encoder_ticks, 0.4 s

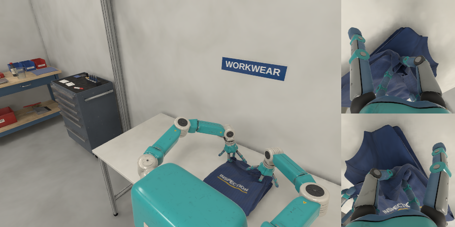R joints 92 36 -80 73 97 -72 -133, 572 -81 103, 11 19 -98, -98 -12 -14, 14, tips 0 -16 121, 86 0 117, 0 12 120, -86 0 116. L joints 100 37 -96 66 -68 65 52, 599 122 103, 11 -17 -98, 99 14 9, 15, tips 0 14 122, 89 0 115, 0 -15 120, -85 0 117. Torso joints 376. Base. Camera -379 -365 1014, 60 64 -48, 71 -70 -4
3100,2453,1134,2874,3155,1225,540,14,0,-16,121,86,0,117,0,12,120,-86,0,116,3184,2472,952,2799,1274,2792,2639,15,0,14,122,89,0,115,0,-15,120,-85,0,117,376,0,0,2048

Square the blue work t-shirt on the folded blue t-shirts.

3099,2431,1140,2817,3147,1231,504,49,0,-32,123,96,0,109,0,31,123,-97,0,109,3177,2452,956,2748,1271,2791,2610,49,0,32,123,95,0,110,0,-32,123,-94,0,110,376,0,0,2048
